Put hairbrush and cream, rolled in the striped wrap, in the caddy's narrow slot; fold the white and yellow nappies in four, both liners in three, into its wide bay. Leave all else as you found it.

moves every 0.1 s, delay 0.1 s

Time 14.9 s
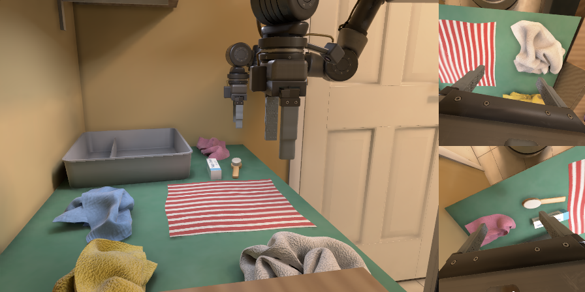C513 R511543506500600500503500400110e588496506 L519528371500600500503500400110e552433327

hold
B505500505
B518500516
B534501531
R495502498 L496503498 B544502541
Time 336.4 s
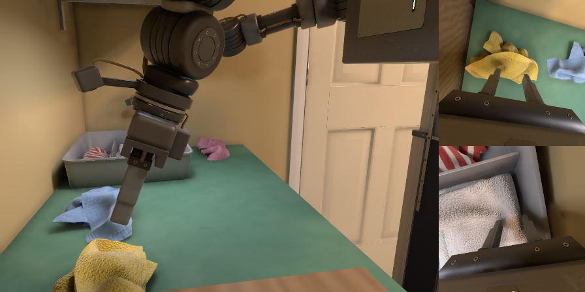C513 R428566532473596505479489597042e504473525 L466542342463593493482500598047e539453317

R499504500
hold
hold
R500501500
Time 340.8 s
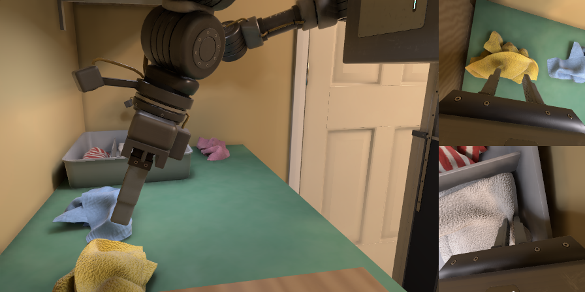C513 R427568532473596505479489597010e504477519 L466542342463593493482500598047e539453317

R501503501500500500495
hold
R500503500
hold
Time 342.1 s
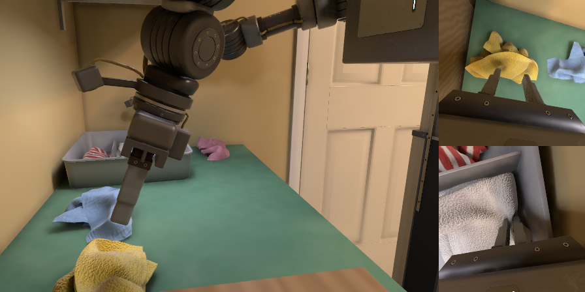C513 R427568531472596505479489597010e504475521 L466542342463593493482500598047e539453317

R502490495504500500500 L507500501
R504481490506500501500 L512500502500501498500
R505474487508500502500 L515500502500501497500
R505470485509500502500 L516499502500502496500
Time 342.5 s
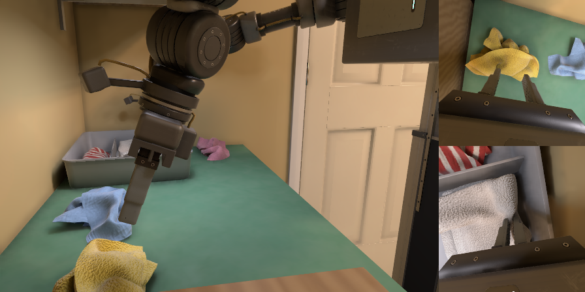C513 R428563529472595511479483596009e503471525 L469542342465593494483500599047e540452316

R506470485509500502500 L517500502500502496500
R508473481509499503500 L518500502500502496500
R510475476508499503500 L521501502499503495500
R512478471508498503500 L522500503499505495500
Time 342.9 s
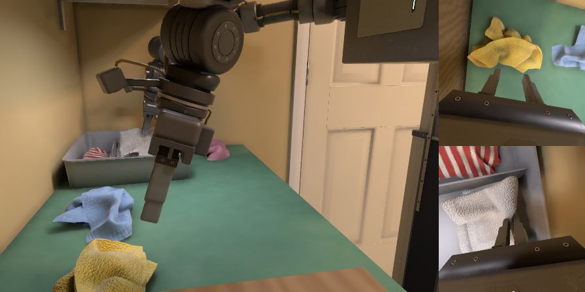C513 R431551521467592523479469593009e502459529 L476542343471595495486501599047e542451313

R514478468508498503500 L524500503499505494500
R515480466508497504500 L524501503500505494500
R516480466507497504500 L524501503500505494500
R520483466506495502500 L526500503500506494500
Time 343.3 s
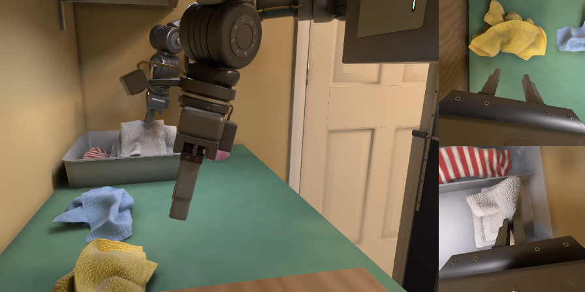C513 R436544510462588530478460589009e501454527 L485542344477597495492503600047e543450312

R525484467505493500500 L528500503500507494500
R529486466503490498500 L529500504500508494500
R532488466503489497500 L530500504500509494500
R533488466502489497500e497477482 L530500504500509494500e504494493
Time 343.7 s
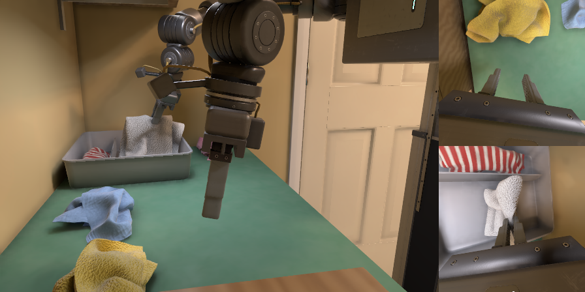C513 R446538497459586530469455584009e500450522 L495542346484599497502503600047e546450309

R534489465502489496500e497467474 L530500503500508494500
R533487466502488496500e498467473 L529500503500508494500
R534487466502488495500e500470474 L529500503500508494500
R534485468501486494500e501476479 L526501504500507495500
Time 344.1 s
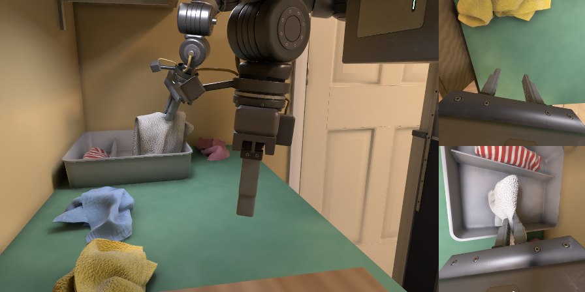C513 R460533482458587526453455575009e499438512 L508542347492600499515503599047e549448306

R534483469501485492500e502479486 L522501504500506497500
R535482469500484491500e504474486 L520501504500506497500
R535481469500484491500e506469482 L520501504500506497500
R535481469500484491500 L520501504500506498500
